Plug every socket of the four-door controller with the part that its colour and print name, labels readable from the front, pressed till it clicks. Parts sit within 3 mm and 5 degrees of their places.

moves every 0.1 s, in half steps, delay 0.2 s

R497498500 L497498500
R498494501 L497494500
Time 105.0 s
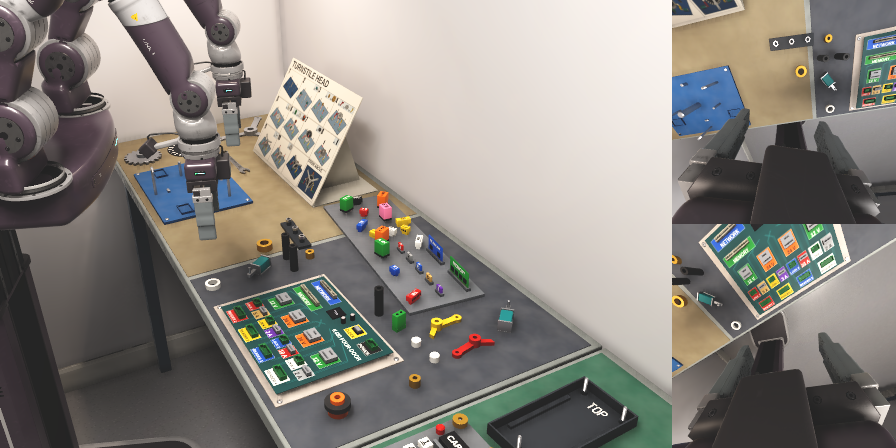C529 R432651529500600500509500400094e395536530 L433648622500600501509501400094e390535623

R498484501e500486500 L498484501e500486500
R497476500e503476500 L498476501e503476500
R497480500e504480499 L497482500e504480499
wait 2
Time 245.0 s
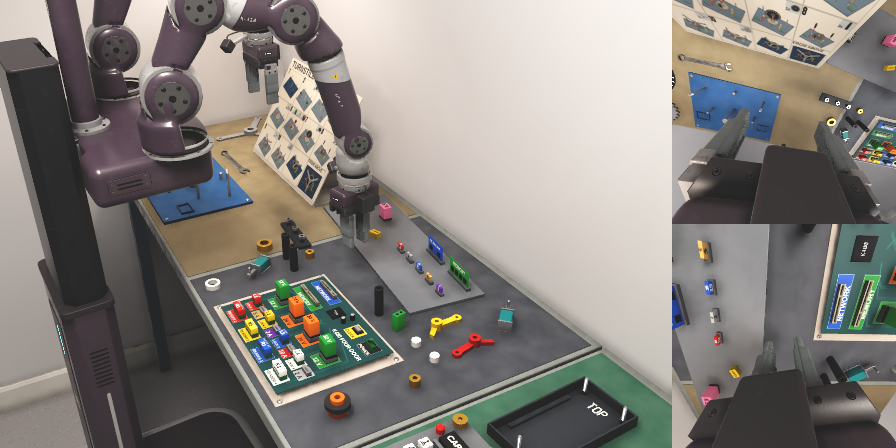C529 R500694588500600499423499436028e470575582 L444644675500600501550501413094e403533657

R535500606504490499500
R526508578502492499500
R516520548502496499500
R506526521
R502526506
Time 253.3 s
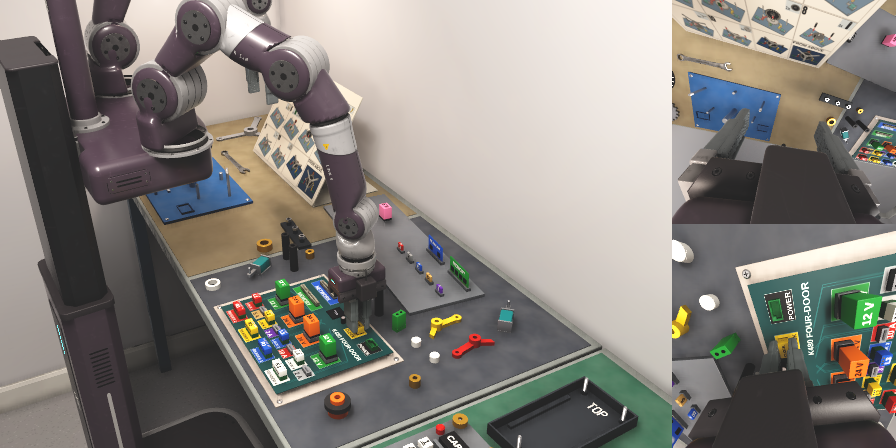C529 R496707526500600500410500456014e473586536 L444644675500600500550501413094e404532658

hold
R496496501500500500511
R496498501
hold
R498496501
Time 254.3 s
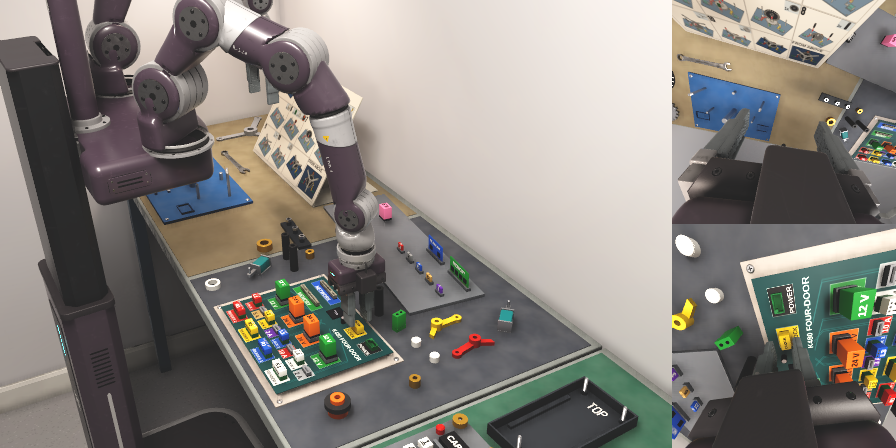C529 R496703528500600500411500454025e473583537 L444644675500600501550501413094e404532658

R501470624500464500500e498474587
R502488633501464502500e501490592
R502496636501464502500e503500590
R502498636503462500500e501504592
R501500639503462500500e494508589 Le500498500
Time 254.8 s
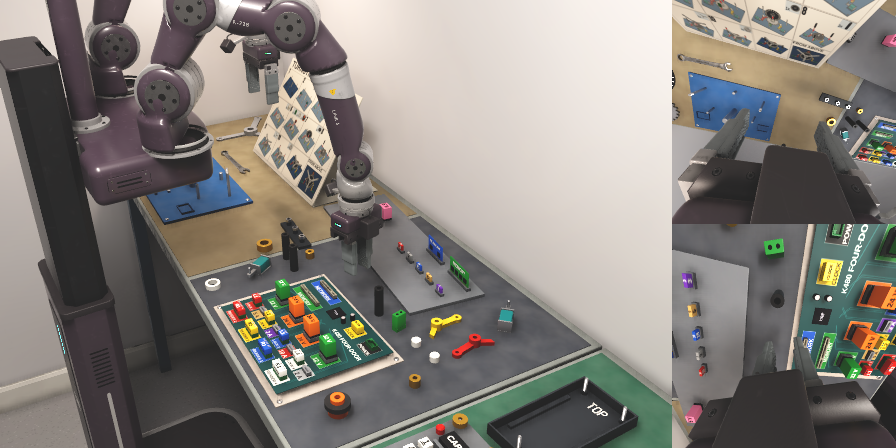C529 R497693558500600499429499430028e471572557 L444644675500600501550501413094e404532657

R501500639503462500500
R500500640503462500500
R501500639503462500500
R501500639503464500500
R503500638504464499500
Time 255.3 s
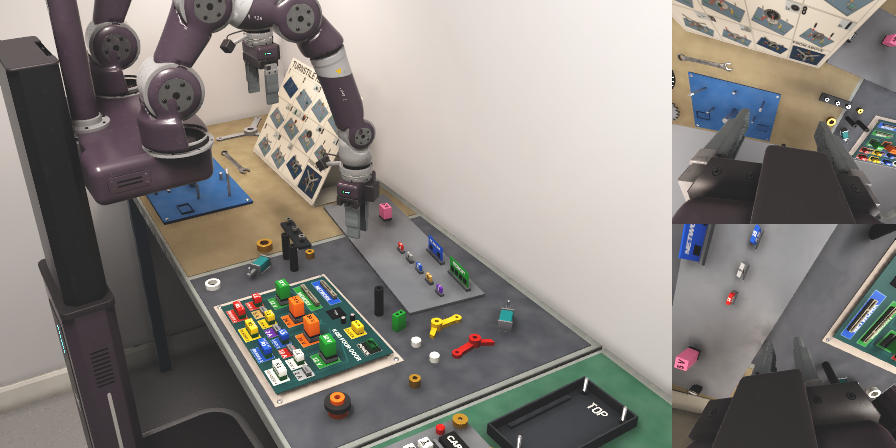C529 R499693599500600499461499408028e469575586 L444644675500600501550501413094e404532657

R503500638507462500500
R503498638509462498500
R501498639512462499500
R502500636512462499500
R502502626512464499500
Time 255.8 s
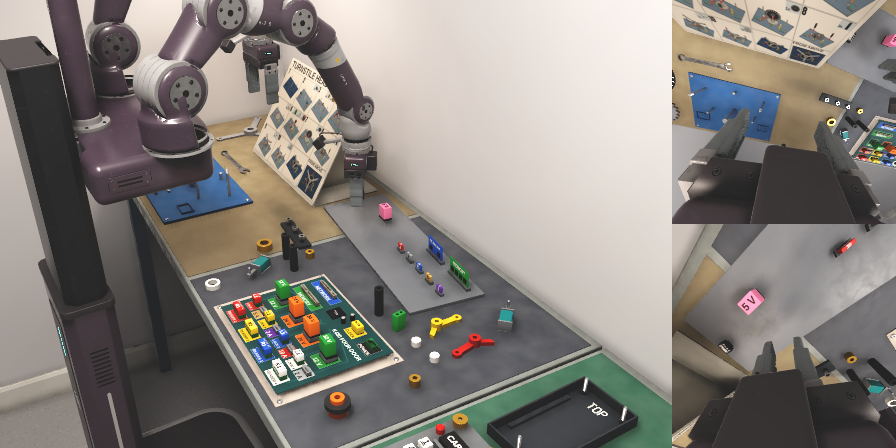C529 R500693636500600503494503400028e466583605 L444644675500600501550501413094e404532657

R500510597510472500500
R499518566507478500500
R498522534
R498520511503496500500
R498512501
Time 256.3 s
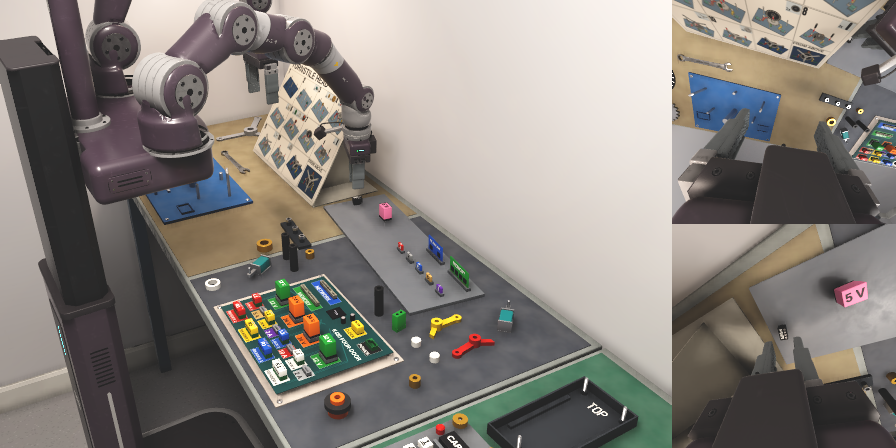C529 R501696658499600508517508402028e465594614 L444644676500600500550501413094e404532657

hold
hold
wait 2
R500498497
R502500496
hold
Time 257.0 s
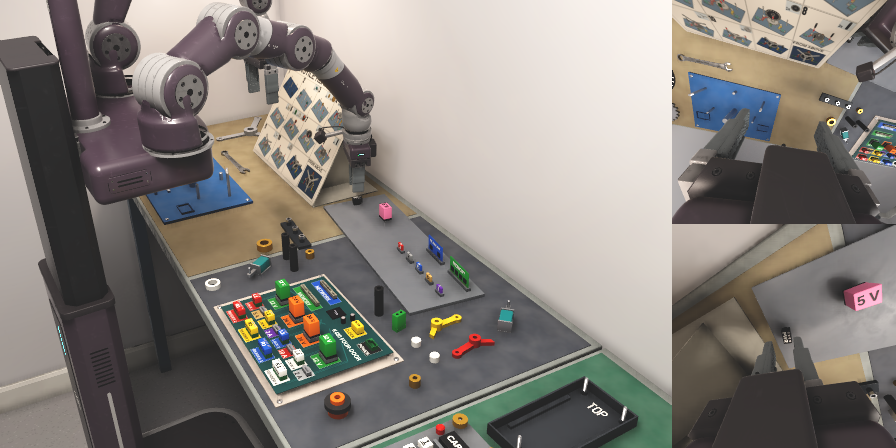C529 R501698659499600509517509402028e465597615 L444644675500600500550501413094e404532657

hold
hold
R499510498
R498522497500502500500
R498528497
R499530498
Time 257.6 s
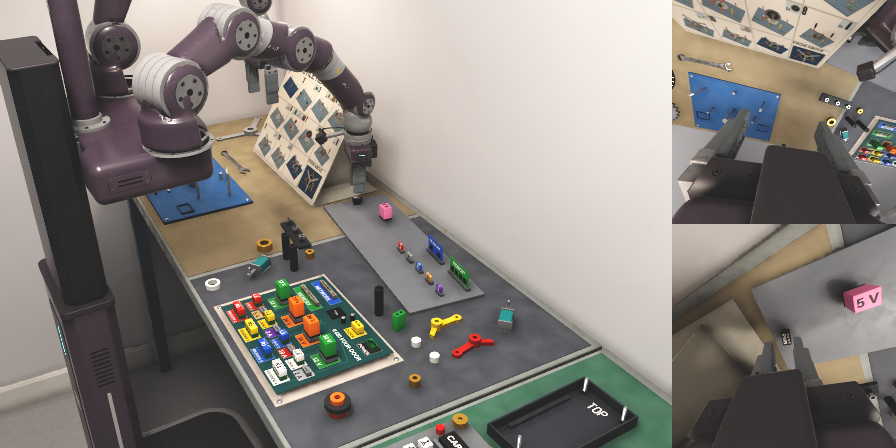C529 R501699659499600509517509402028e465599615 L444644675500600500550501413094e404532657

R499526498
R498518497
hold
R499500498
hold
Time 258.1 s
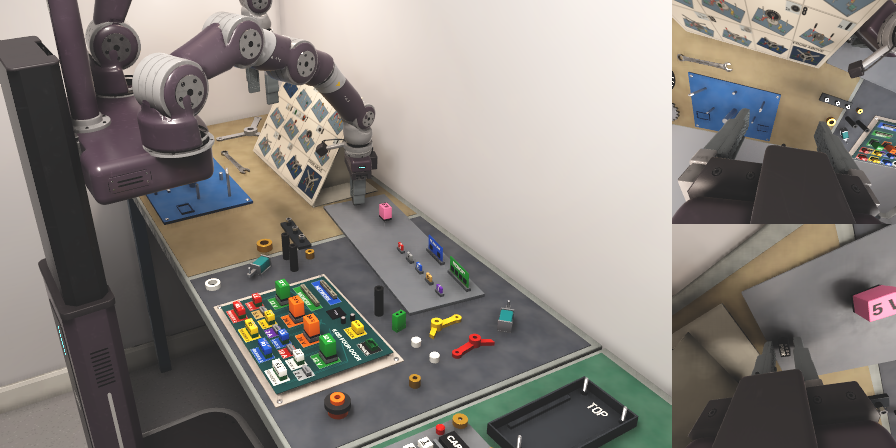C529 R501707659499600509517509402028e465605615 L444644675500600500550501413094e404532657

R499498498502500499472
hold
hold
hold
hold
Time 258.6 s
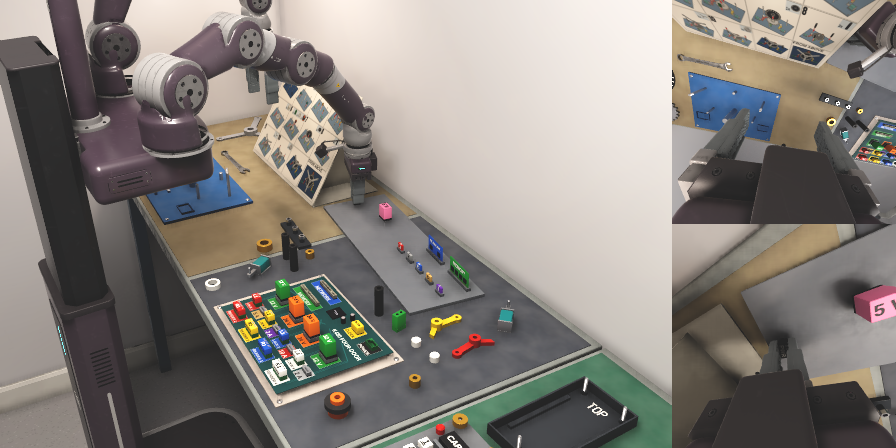C529 R501707659499600509517509402013e465605615 L444644675500600500550501413094e404532657

hold
R499484488500496500500
R498464474497490500500
R500440443496478501500
R498426411494466499500
R500434383493456498500
R500454363490452497500
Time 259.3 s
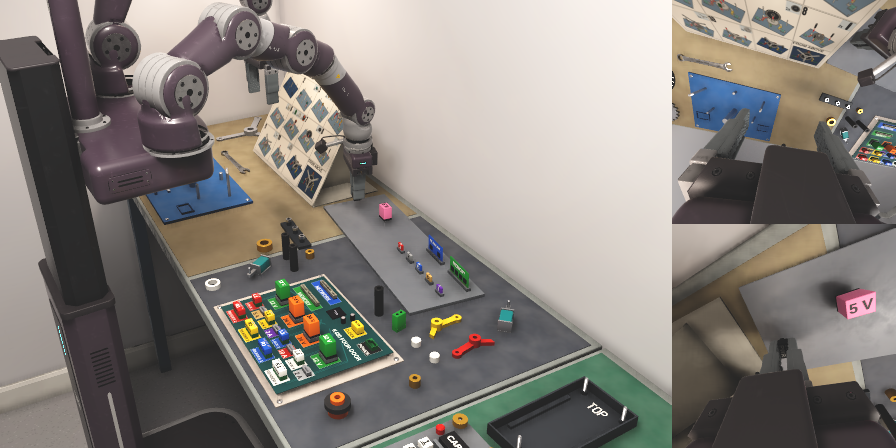C529 R501700653499600508525508404013e466596612 L444644676500600500550500413094e404532657

R501476357489450498500
R500492360490450497500
R499498358492450496500
R499500358496450498500e508478427
R499498358497450500500e510484420
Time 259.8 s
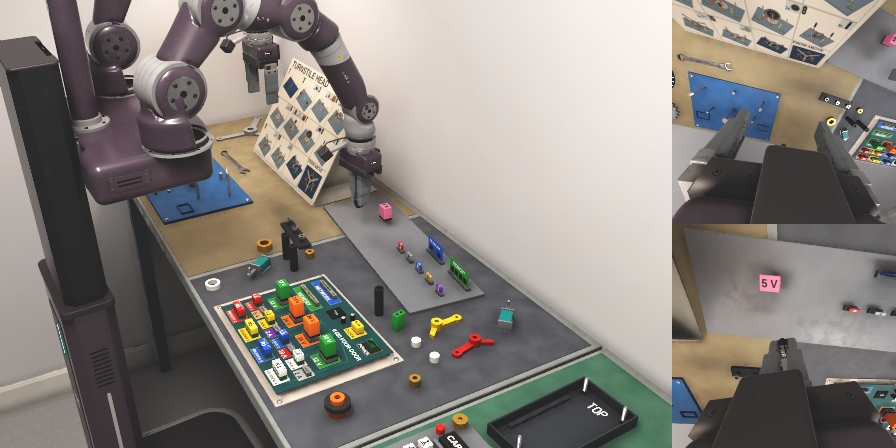C529 R501690615500600502567502426013e468575592 L444644675500600500550500413094e404532658

R499498358497450500500e509486418
R499498358497450500500
R500500360497450500500
R500498360498450497500
R497498360497450500500
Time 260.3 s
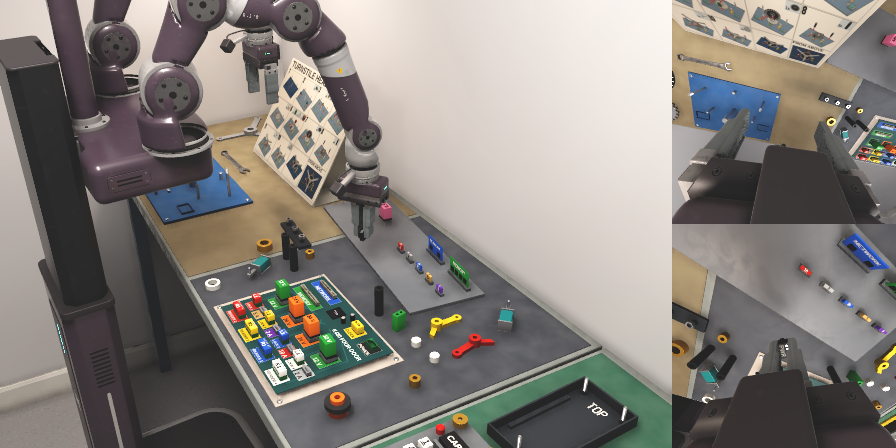C529 R501690581500600501591501460013e470572574 L444644675500600500550500413094e404532658

R497498360497450500500
R500498360497450500500
R499500361497450500500
R497502362497450500500
R499506378496454498500
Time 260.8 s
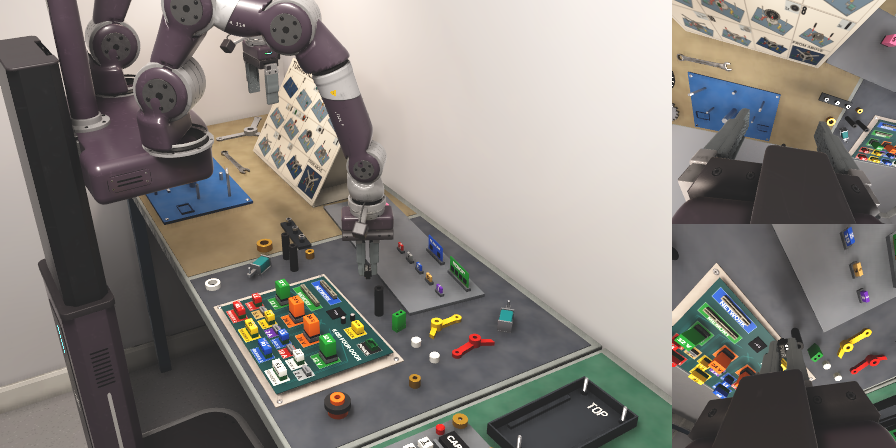C529 R502690544500600501600500505013e471572550 L444644675500600500550501413094e404532658

R499514401496460498500
R496534435497472500500
R498552467499486498500
R498548487499494498500
R499534496
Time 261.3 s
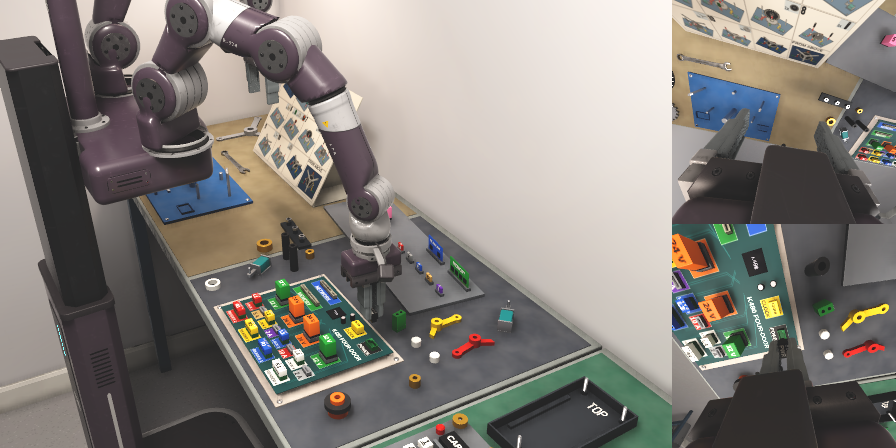C529 R502695515500600501591500541013e470578532 L444644675500600501550501413094e405532658

R499516498
hold
R496498501
hold
hold
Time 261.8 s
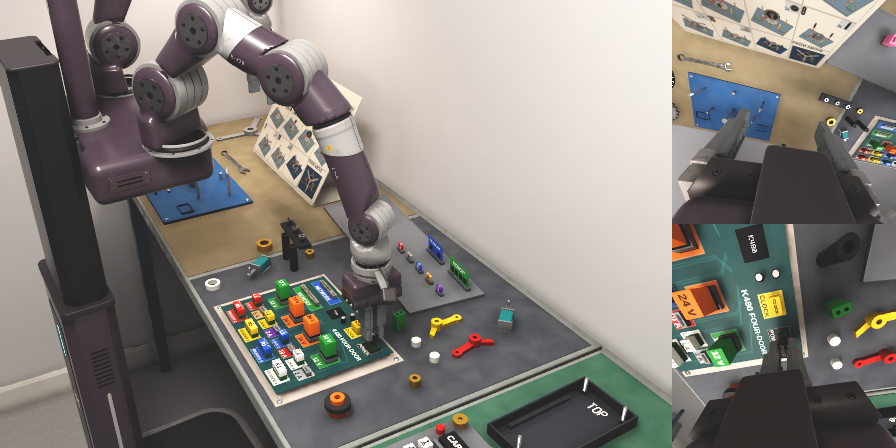C529 R502703514500600500590500544013e472585530 L444644675500600501550501413094e404532658

hold
hold
R497496502
hold
hold
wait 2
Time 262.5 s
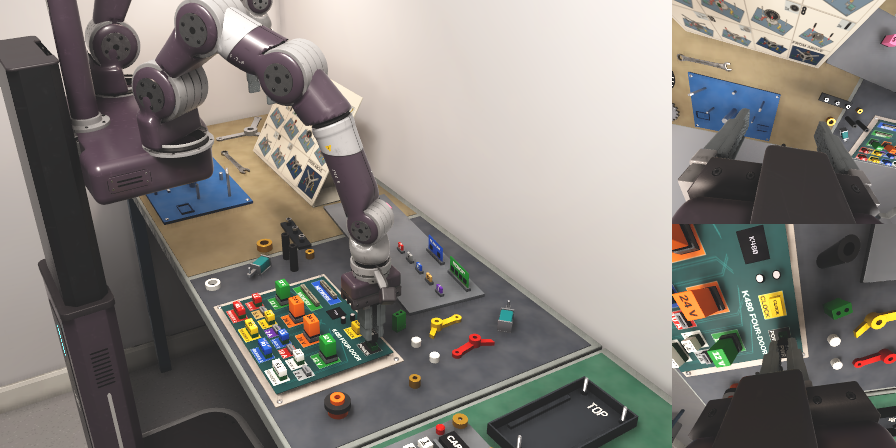C529 R502703514500600500590500544013e472585530 L444644675500600501550501413094e405532658

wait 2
R497504502
R497508502
R497508500
R497508500
R497506500
R497508502
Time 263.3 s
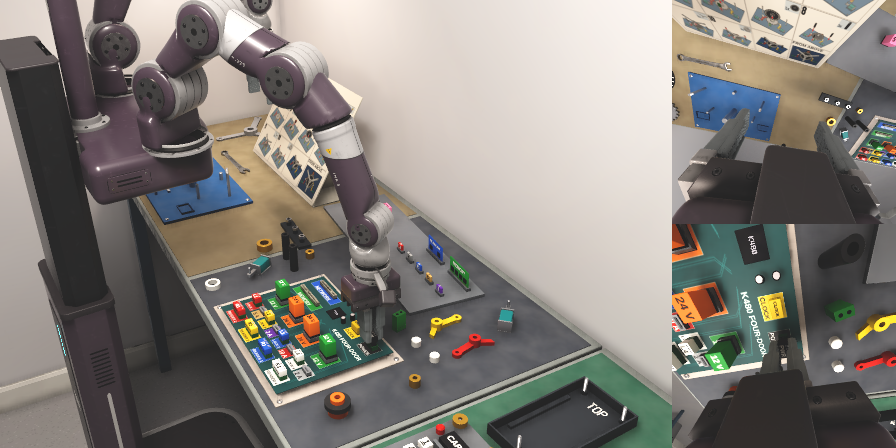C529 R502705514500600500590500544013e472587530 L444644675500600501550501413094e405532658

hold
R497506500
hold
hold
R497506500
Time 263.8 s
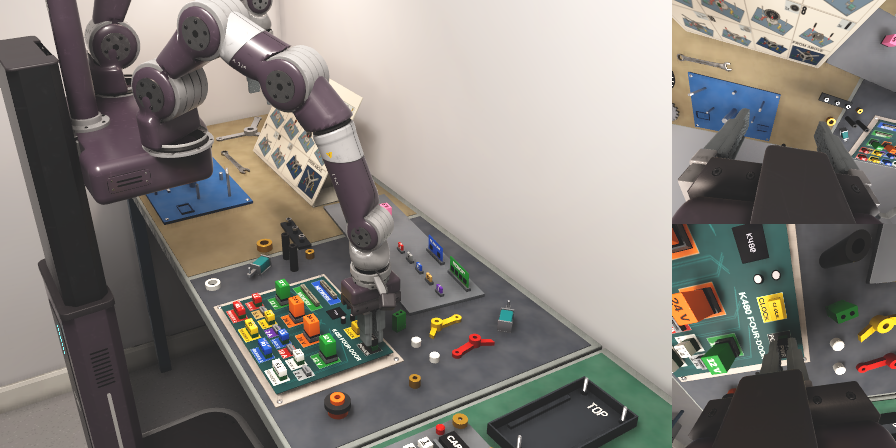C529 R502706514500600500590500544013e472588530 L444644675500600501550501413094e405532658

R497512502
R497518502
R496524501
R497524500
hold
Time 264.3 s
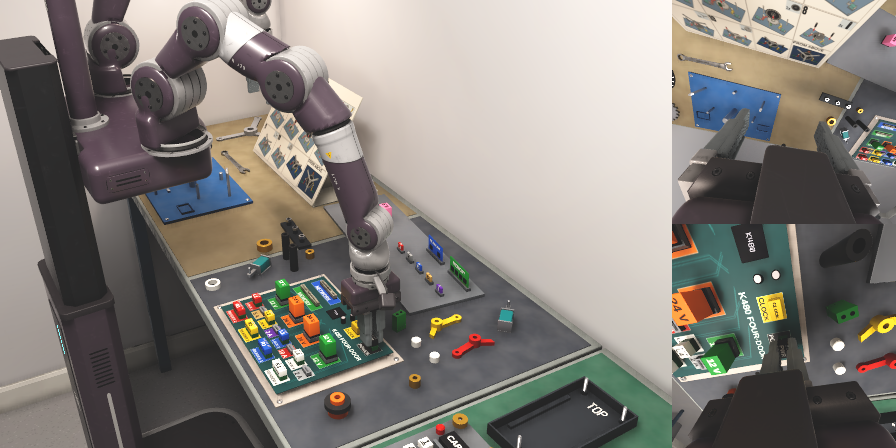C529 R502706514500600500590500544013e473589530 L443644675500600500550500413094e405532658

R497514500
R497506500
R497500500
R497496500
R497494500
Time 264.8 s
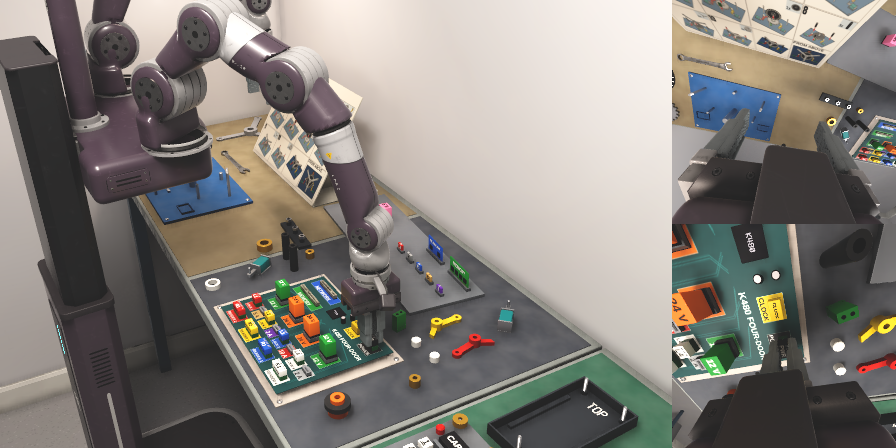C529 R502706514500600500590500544013e473588530 L444644675500600500550501413094e405532658

hold
hold
R497496500500500500511
R497498500
hold
R497496502
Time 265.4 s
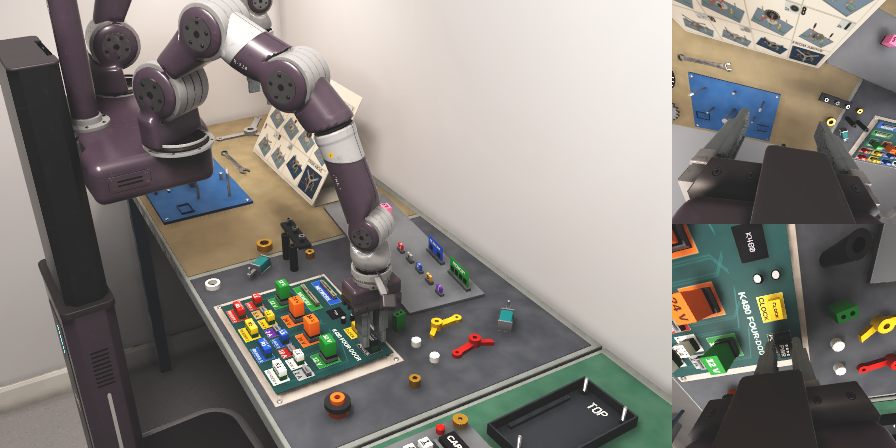C529 R502706514500600500590500544024e473588530 L444644675500600501550501413094e404532658

R500484507
R506468515500500500494
R520448537500502500500
R537438562500504500500
R554454592500506500500
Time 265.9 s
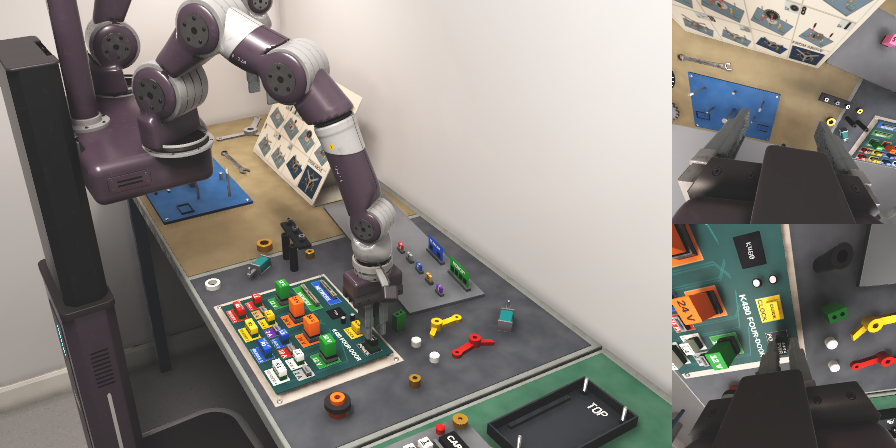C529 R503701516500600500590500544018e473585531 L444644675500600501550501413094e405532658

R567478612500506500500
R573492620502506499500
R573498620503506500500
R571498619503506500500
R564500612502506499500e523538568 Le500500500
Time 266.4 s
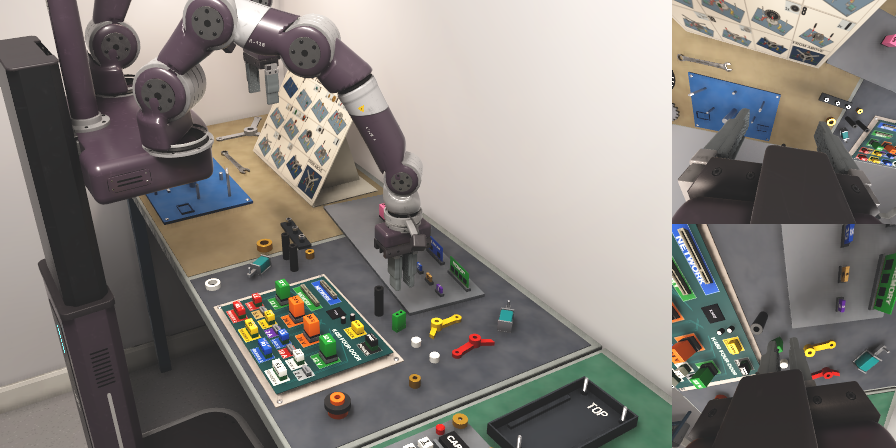C529 R520693543500600499592500539018e479580548 L444644675500600501550501413094e405532658

R550508590502506499500
R535516564
R518520534
R505522514
R500512503
